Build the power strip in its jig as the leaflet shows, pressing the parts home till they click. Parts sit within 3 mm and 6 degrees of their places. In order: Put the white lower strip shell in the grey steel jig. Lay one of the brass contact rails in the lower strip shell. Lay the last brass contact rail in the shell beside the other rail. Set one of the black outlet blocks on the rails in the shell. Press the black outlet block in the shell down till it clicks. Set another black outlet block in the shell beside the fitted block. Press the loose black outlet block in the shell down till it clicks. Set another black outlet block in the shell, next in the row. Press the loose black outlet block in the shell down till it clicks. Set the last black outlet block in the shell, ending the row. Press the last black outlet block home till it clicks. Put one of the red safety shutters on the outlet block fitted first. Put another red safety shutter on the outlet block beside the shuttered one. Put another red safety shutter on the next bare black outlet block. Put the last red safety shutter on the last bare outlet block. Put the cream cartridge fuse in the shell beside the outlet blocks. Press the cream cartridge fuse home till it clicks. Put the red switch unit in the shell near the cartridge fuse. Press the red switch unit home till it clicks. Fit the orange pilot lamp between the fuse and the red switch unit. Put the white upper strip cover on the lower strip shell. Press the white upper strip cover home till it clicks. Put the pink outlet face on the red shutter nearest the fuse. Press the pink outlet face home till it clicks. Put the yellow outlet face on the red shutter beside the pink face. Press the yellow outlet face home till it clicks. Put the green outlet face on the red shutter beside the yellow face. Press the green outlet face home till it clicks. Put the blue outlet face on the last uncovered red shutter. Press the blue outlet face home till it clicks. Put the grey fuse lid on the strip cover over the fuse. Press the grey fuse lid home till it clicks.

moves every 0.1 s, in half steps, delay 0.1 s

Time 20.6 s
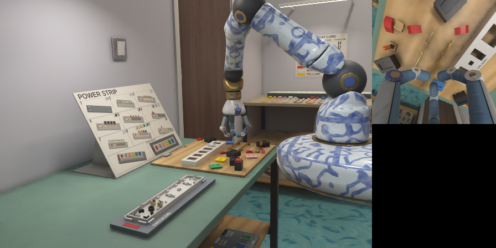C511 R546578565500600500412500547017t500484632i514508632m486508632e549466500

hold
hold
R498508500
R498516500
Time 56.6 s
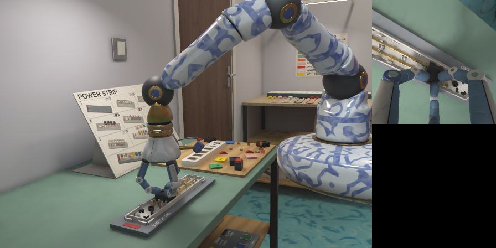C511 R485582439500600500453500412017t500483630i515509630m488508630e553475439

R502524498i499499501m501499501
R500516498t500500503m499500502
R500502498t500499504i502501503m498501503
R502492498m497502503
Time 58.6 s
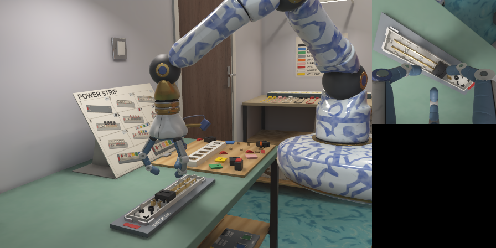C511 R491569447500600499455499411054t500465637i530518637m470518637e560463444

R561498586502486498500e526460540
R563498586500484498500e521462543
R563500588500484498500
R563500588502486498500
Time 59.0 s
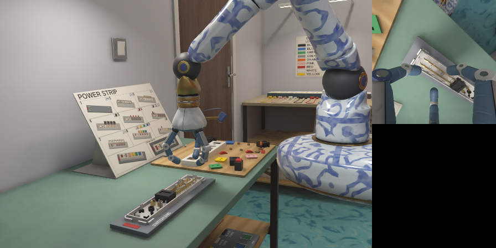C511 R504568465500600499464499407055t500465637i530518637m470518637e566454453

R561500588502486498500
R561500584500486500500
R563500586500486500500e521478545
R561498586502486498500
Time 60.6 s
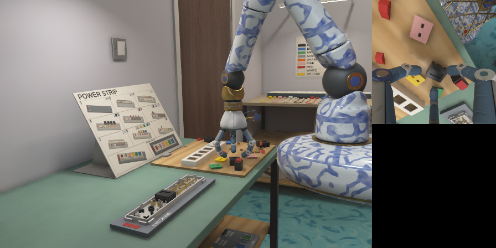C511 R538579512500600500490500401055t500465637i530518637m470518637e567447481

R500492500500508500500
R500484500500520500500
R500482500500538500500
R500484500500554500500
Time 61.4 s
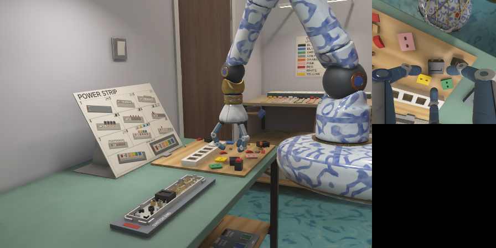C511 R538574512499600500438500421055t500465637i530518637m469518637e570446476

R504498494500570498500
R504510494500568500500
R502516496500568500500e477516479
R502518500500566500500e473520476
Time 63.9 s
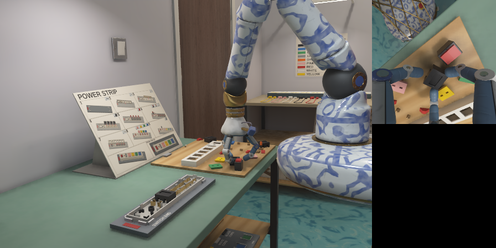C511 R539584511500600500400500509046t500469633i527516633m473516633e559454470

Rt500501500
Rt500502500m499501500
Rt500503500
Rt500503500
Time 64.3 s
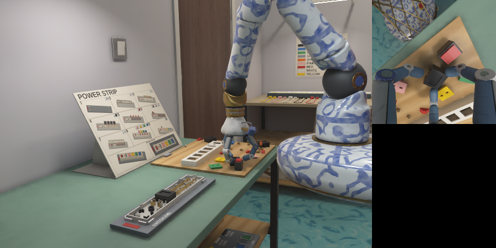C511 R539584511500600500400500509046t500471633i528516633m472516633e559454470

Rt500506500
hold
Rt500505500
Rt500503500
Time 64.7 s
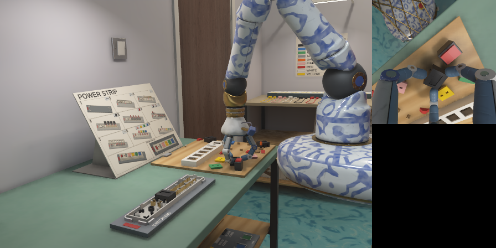C511 R539584511500600500400500509042t500477633i528516633m472516633e559454470

Rt500502500
Rt500502500
hold
hold
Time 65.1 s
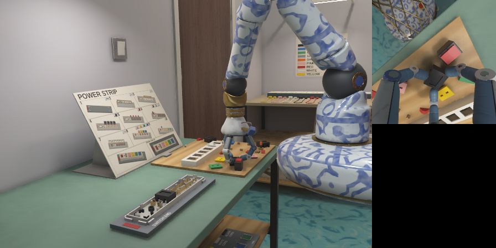C511 R539584511500600500400500509041t500479633i528516633m472516633e559454470

Rt500501500
Rt500501500
hold
Rt500501500
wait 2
Rt500497499i498499499m502499499
Rt500499498i495498498m505497498
Rt500501500i496498499m504498499
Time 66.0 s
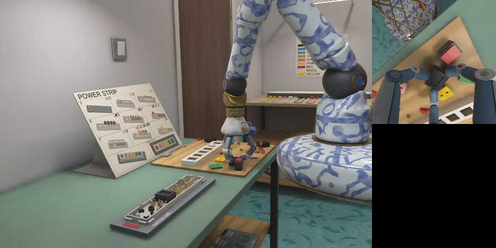C511 R539584511500600500400500509039t500481632i528516633m472516633e559454470

Rt500501501i499500500m500501500
Ri500501500m500501500
Rt500501501
Rt500501500
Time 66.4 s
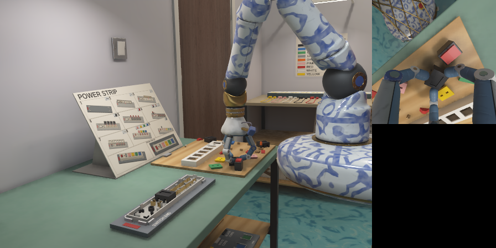C511 R539584511500600500400500509038t500481632i527515633m473515633e559454470

hold
Rt500502500
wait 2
Rt500498499i497498499m503498499
Rt500500498i494496497m506496497
Rt500502497i491495496m509495496
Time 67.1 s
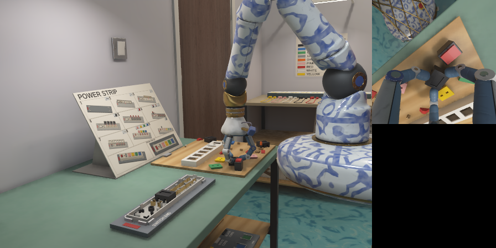C511 R539584511500600500400500509037t500482632i527515633m473515633e559454470

Rm508497497
hold
hold
R500494500t500502499
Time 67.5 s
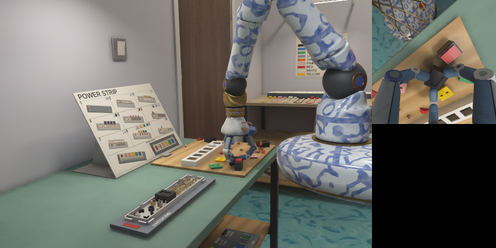C511 R539584511500600500400500509035t500482631i526514632m474514632e559454470

R500482500
R500468500e521486483
R502456500e531482480
R500454500m508497496
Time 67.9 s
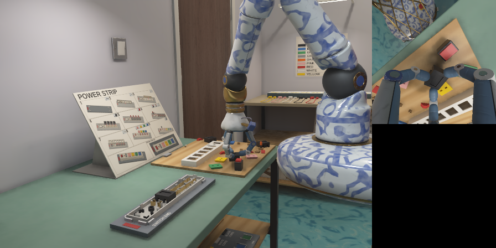C511 R539579511499600500400499509035t500482631i526514632m474514632e562452468

R500460500
R500474500
hold
hold
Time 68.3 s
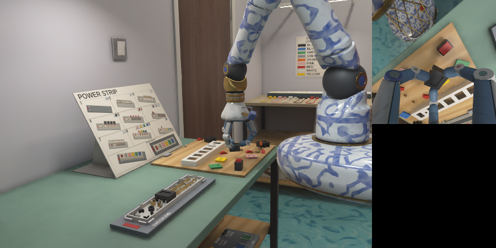C511 R539572511499600500400499509035t500482631i526514632m474514632e568448466

Ri492498496
hold
R494496496
R487490485500498500500i492498497
R474488466500490500500
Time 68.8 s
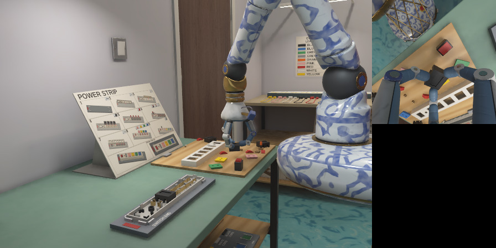C511 R539572510500600500400500509035t500482631i526514632m474514632e568448465

R457490443500478500500
R442494426500466500500e504508464
R437498420498454500500e498512464
R437500418498450502500e496512470
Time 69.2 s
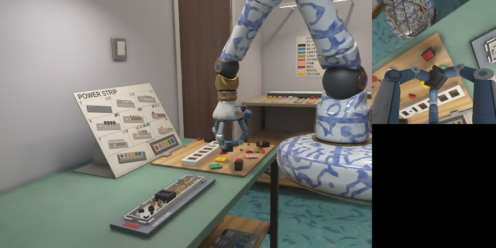C511 R530570500500600500400500494035t500482631i526514632m474514632e570449459

R435500418498448502500m508498496
R435500418498448502500
R435500418498448502500
R435500418498448502500t500501500e485522477
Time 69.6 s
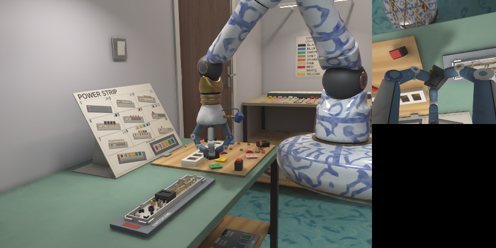C511 R517570482500600499409500458035t500482631i526514632m474514632e568452453

R435500420498448502500e481526475
R437500420498448502500e479526479
R439502422498450502500e475526482
R444508428498458502500e473530484
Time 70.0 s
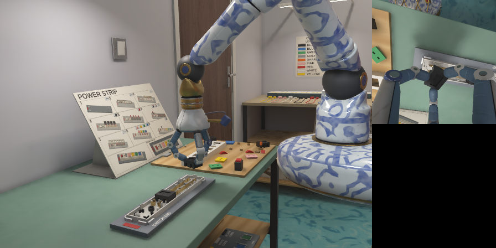C511 R503570465500600499432499427035t500482632i526514632m474514632e565457448

R455516443498470502500e475530486
R466524460498480502500e477530489
R479528477t500502498i492497497m507497497e481524491
R489528489498498502500e484518495
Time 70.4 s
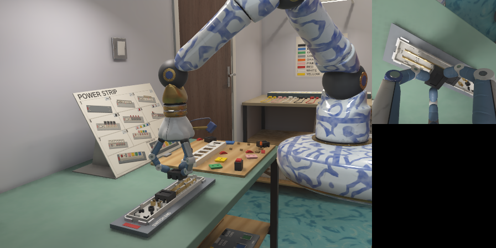C511 R493573452500600498451498413035t500482631i526514632m474513632e559464444

R496524496
R500518498m508498497
hold
hold
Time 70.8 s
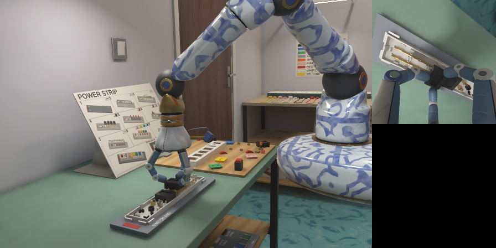C511 R492579450500600497452497412035t500482631i526514632m474513632e556467443

R500498502
Rt500501500
R500502502i492497496
R500506502502498502500
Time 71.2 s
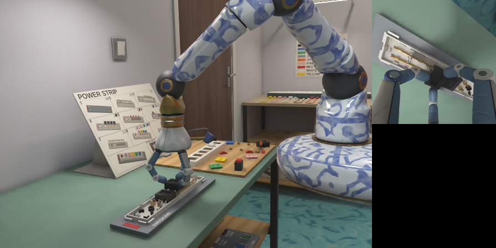C511 R492579450499600497452497412035t500482631i526513632m474513632e556467443

R500510502t500502499
R500510500502500500500
R500510500
R500508500
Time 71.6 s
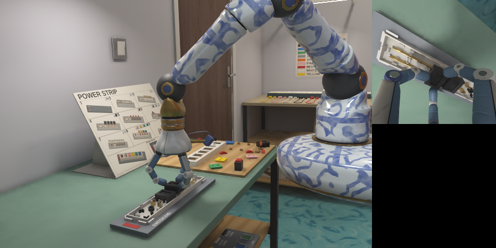C511 R491581450499600498453498412035t500482631i526513632m474513632e556468443

R500508500
R500506500
R500504500
Rt500501500
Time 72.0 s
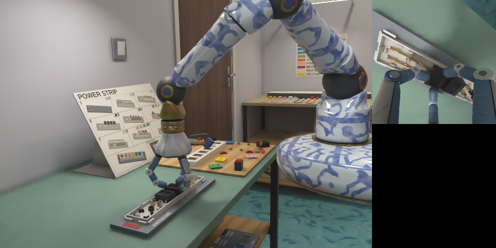C511 R491582450499600499453498412035t500483631i526513632m474513632e555469443

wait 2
Ri496499498m504499498
Rt500501500i499500500m501500500
Rt500499500i501500500m499500500
Rt500498500i502501500m498501500
Rt500496500i502501501m497501501
Rt500496500i503502502m497502502
Rt500490502i503503504m496503505
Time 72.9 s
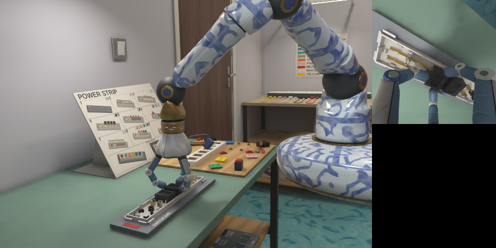C511 R491582450499600499453498412038t500481631i528514633m472514632e555469443

Rt500490503i501502502m499502503
Rt500492502i499501499m501501499
Rt500496501i498500498m503500497
R500494500t500498500
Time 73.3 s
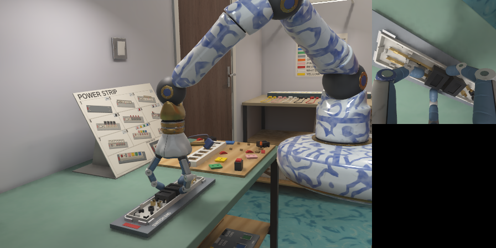C511 R491582450499600499453498412049t500470633i530516635m470516635e555469443

R500484500502500498500
R500484500t500504499i495498499m504497499
R498490498502500498500t500510500i491495499m509495500
R498498496t500510500i490494499m510494500
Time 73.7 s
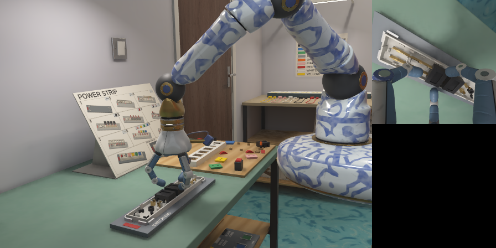C511 R491580450500600499453499412047t500469633i528516634m473516633e556469442

R498500494t500507500i495497500m505497500
R496500494t500504500i495497500m505497500
R496500494t500501499i498499498m503499498
R496500494t500499500i498499500m502499500
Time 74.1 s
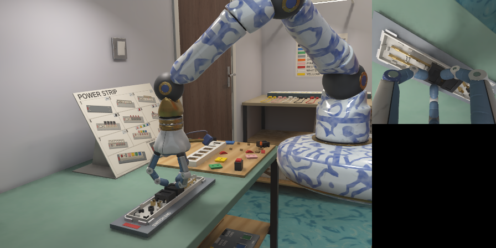C511 R491580449500600500453500412027t500479633i519511633m481511633e556469442

Rt500499499i498499499m502499499
R498502498t500502499i496498498m504497498
R500508498t500501500i500499500m500499500
R500514500t500502499i498498499m502498499
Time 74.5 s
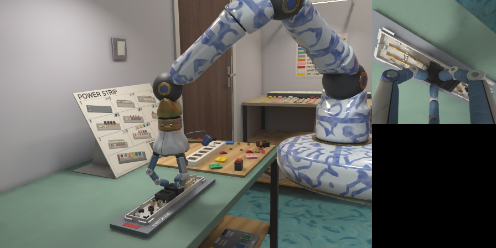C511 R490580448500600500453500412022t500480632i516509632m485509632e556470441

R500516500t500501501i501501502m498501502
R500520500i501501502
R502526500i502501502m497502502
R500528500t500500503i502502503m497502503
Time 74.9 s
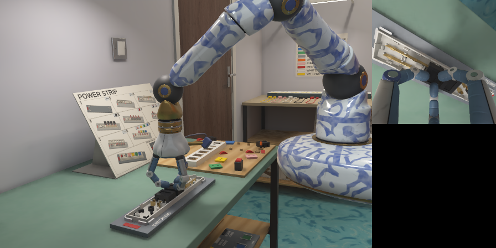C511 R490581448500600500453500412019t500481631i515508631m486508631e555470441

Rt500499503i503502503m496502503
R500520500t500499502i500500502m499500502
R500506500t500501501i497498500m502498500
R500496500t500503499i495497498m505497498e504500494
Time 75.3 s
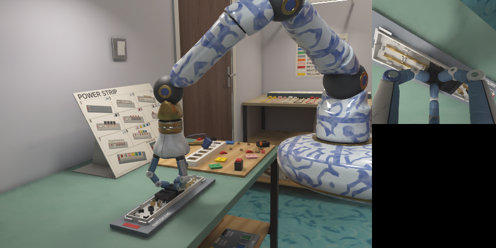C511 R490582448500600500453500412019t500482630i515509630m486509630e555471441

R500488500t500504499i495497498m505497498
R500476498t500501500i498499499m502499499
R500468500t500492504i508504504m492504504
R500470500t500484505i517510507m483510507
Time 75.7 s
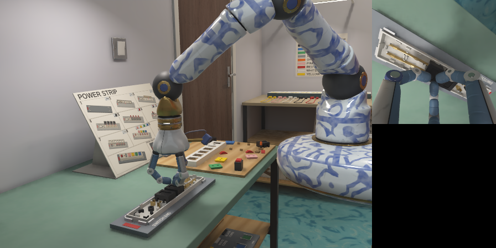C511 R490578448500600500453500412011t500484630i511506629m489506629e556470441

R502476500t500482505i518511507m481511507
R500484502t500488503
R500490502
hold
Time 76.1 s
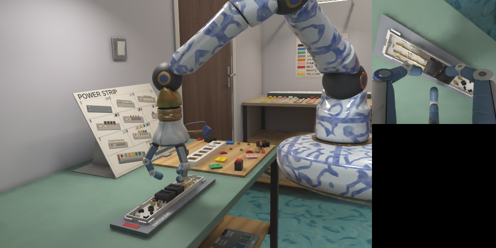C511 R490574448500600500453500412052t500466636i529517637m471517637e558467442

hold
Ri501500500
R502494504
R503480512
R510472539500504500500
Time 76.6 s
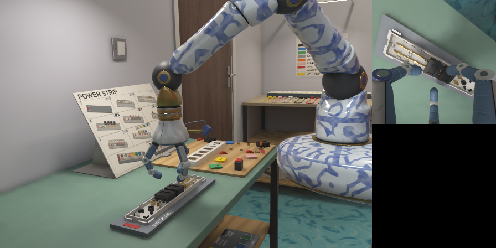C511 R490573449500600500453500412054t500465636i530518637m469518637e558466442

R516476571500512500500
R522486596500524500500e504478530
R526494606500538500500e500484528
R526498608502548498500e494490530
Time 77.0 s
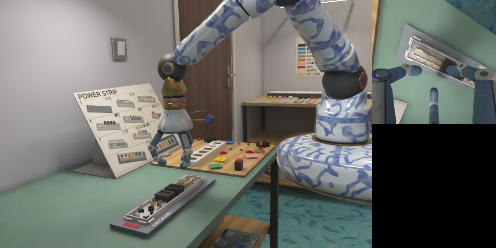C511 R493569462500600500445499417055t500465636i531518637m469518637e560461448

R525500610502552498500e490494531
R527500610500552500500e486496531
R527500610500554500500
R525500610502554500500
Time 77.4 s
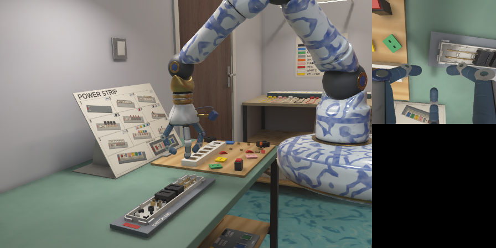C511 R499568485500600500419500442055t500465636i531518637m469518637e558459454

R525500610502554498500
R528500608500552500500e476512537
R527500610500552500500
R526498608502552500500
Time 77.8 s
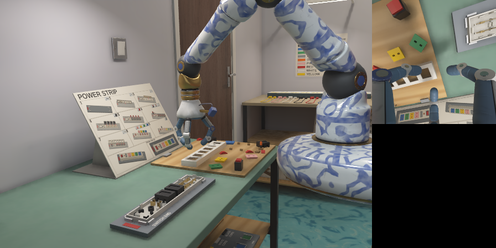C511 R505568508500600500402500478055t500465636i531518637m469518637e554460463

R525498610502554500500
R525500610502554500500e469526550
R525500610500554500500e469530552
R526500608500554500500e470532558
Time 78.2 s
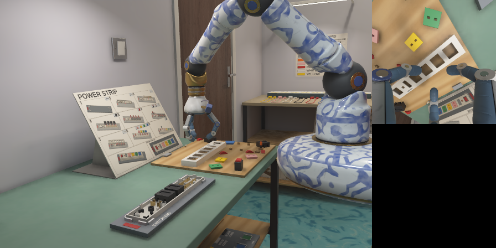C511 R510568532500600500401500517055t500465636i531518637m469518637e548464473

R526500608502552500500e474530563
R525500610502552500500e478534567
R525500610502552500500e482538573
R527500610502552500500e485540575
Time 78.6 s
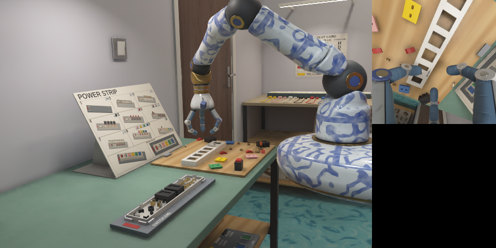C511 R515568555500600500416501554055t500465636i531518637m469518637e542471487

R527500610502552500500e491540580
R526506604502544500500e495542578
R522516596502530502500e501542578
R518528573502516502500e502540562
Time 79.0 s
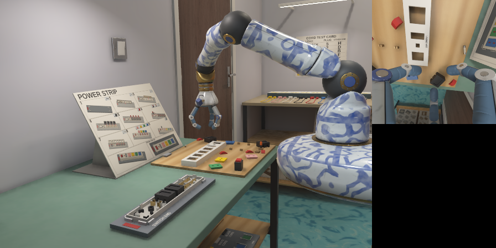C511 R521569578501600500441501581055t500465636i531518637m469518637e540481504

R513540549
R505542524
R501534510
R500522502
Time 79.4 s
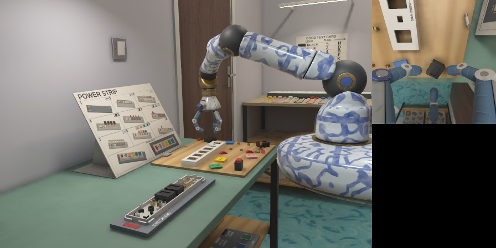C511 R524576589501600500447501585055t500465636i531518637m469518637e540488514

R500510500500500500500
hold
hold
hold
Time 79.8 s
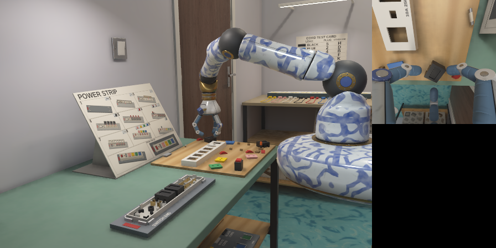C511 R524579590500600500447500585055t500465636i531518637m469518637e540490515

R500506498500500502500
R502512498
R502516498
R500516498500498500500
R500514498
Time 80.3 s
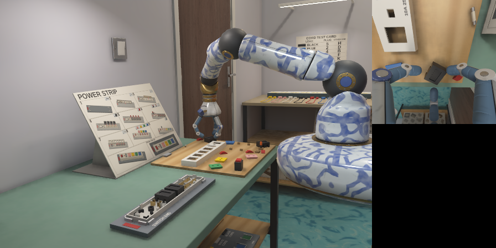C511 R524581590500600500447500585055t500465636i531518637m469518637e540490516

R500512500
hold
R500502500
Rt500502499i498499497m502499497
